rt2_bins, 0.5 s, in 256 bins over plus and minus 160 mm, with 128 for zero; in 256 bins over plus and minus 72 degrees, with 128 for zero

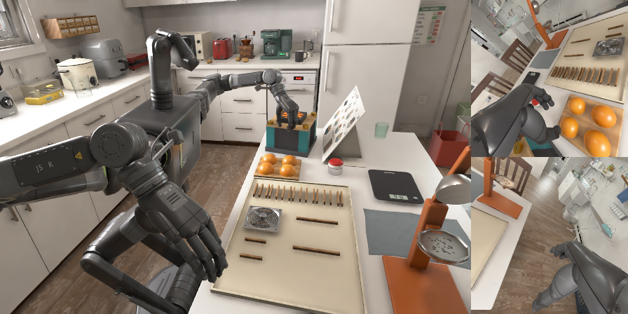R 274 -456 1068, 0 0 -100, 94 -35 0, 96, tips 15 -12 123, 21 106 124, 4 106 125, -13 107 122, -28 104 102. L 387 400 955, -3 -2 -100, -76 66 0, 41, tips 15 -16 124, 24 -72 125, 6 -72 125, -10 -40 66, -22 -39 59. Base. Camera 444 -799 1452, -21 86 -47, 98 20 -6

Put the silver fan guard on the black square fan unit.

0 128 128 128 128 128 128 0 128 128 128 128 128 128 128 128 128 128 128 128 128 128 128 117 37 113 129 127 100 155 128 124 128 128 128 128 128 128 128 128 128 129 129 128 128 128 128 128
